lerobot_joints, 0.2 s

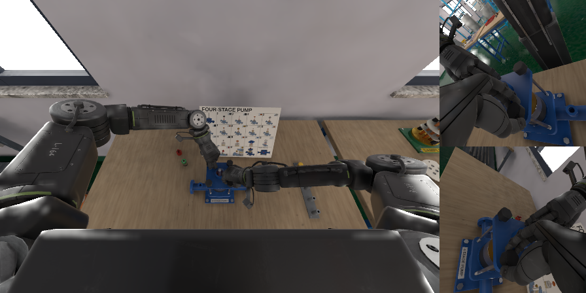R joints 53 47 -97 135 23 -57 45, 313 -44 1026, -1 -2 -100, 57 82 -2, 21, tips 12 23 104, 20 56 106, 5 57 105, -8 34 49, -18 33 44. L joints 79 26 -109 88 121 -64 -97, 401 45 1025, 0 0 -100, 83 56 0, 21, tips 13 -24 104, 20 -57 106, 4 -58 105, -8 -35 49, -18 -34 44. Torso joints 933. Base. Head 0 57. Camera 125 -1 1589, 54 0 -84, 0 -100 0
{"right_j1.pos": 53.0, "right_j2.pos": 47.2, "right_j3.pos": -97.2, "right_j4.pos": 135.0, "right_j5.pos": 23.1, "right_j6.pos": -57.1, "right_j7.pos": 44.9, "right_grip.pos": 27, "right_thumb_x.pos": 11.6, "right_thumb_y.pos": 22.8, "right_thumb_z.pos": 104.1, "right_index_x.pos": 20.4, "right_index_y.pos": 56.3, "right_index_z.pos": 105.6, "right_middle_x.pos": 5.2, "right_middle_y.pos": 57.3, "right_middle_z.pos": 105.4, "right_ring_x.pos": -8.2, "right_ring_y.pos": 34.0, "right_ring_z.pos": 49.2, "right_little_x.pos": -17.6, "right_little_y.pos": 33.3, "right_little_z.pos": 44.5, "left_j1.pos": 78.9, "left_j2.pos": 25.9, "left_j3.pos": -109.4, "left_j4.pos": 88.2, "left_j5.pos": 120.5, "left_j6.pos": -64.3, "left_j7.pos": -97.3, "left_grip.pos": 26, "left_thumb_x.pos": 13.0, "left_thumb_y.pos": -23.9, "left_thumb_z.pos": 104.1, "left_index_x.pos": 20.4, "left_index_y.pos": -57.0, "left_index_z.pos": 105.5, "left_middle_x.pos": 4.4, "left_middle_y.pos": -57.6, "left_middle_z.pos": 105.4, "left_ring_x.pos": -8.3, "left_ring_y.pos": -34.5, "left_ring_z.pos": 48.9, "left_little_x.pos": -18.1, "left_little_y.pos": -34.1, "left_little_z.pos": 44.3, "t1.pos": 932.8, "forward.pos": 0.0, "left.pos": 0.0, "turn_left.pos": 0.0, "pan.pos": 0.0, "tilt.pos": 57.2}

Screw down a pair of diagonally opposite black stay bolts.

{"right_j1.pos": 51.2, "right_j2.pos": 46.8, "right_j3.pos": -97.1, "right_j4.pos": 136.1, "right_j5.pos": 17.5, "right_j6.pos": -60.6, "right_j7.pos": 51.2, "right_grip.pos": 9, "right_thumb_x.pos": 10.6, "right_thumb_y.pos": 22.8, "right_thumb_z.pos": 104.1, "right_index_x.pos": 19.4, "right_index_y.pos": 55.3, "right_index_z.pos": 105.6, "right_middle_x.pos": 4.2, "right_middle_y.pos": 56.3, "right_middle_z.pos": 105.4, "right_ring_x.pos": -8.2, "right_ring_y.pos": 34.0, "right_ring_z.pos": 50.2, "right_little_x.pos": -17.6, "right_little_y.pos": 33.3, "right_little_z.pos": 45.5, "left_j1.pos": 80.9, "left_j2.pos": 24.1, "left_j3.pos": -111.9, "left_j4.pos": 87.0, "left_j5.pos": 123.0, "left_j6.pos": -65.4, "left_j7.pos": -101.4, "left_grip.pos": 9, "left_thumb_x.pos": 15.0, "left_thumb_y.pos": -24.9, "left_thumb_z.pos": 104.1, "left_index_x.pos": 21.4, "left_index_y.pos": -57.0, "left_index_z.pos": 105.5, "left_middle_x.pos": 4.4, "left_middle_y.pos": -56.6, "left_middle_z.pos": 105.4, "left_ring_x.pos": -8.3, "left_ring_y.pos": -33.5, "left_ring_z.pos": 49.9, "left_little_x.pos": -18.1, "left_little_y.pos": -33.1, "left_little_z.pos": 45.3, "t1.pos": 933.4, "forward.pos": -0.2, "left.pos": 0.0, "turn_left.pos": 0.0, "pan.pos": -0.1, "tilt.pos": 57.2}
